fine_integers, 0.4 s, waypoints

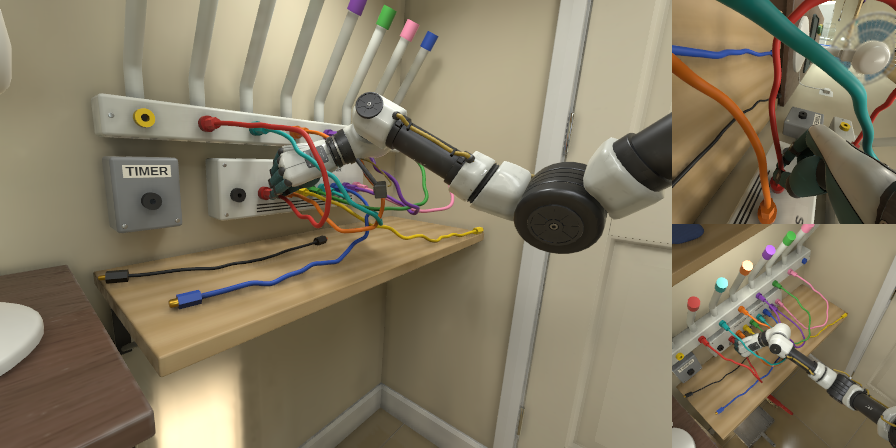R 693 -397 904, 80 -31 -52, 34 94 -4, 0, tips 17 40 124, 17 55 126, 7 45 63, -10 42 56, -22 42 51. Base. Camera 342 155 979, 37 -91 -20, -92 -38 3
69333,-39666,90399,3377,21031,-2476,0,1661,3997,12435,1714,5545,12599,661,4493,6278,-1040,4240,5602,-2179,4200,5111,0,0,0

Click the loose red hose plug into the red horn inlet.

70062,-40525,90550,3443,20874,-2589,0,1917,7114,10848,2200,2425,10928,661,4493,6264,-1064,4274,5589,-2136,4196,5100,10,-3,2
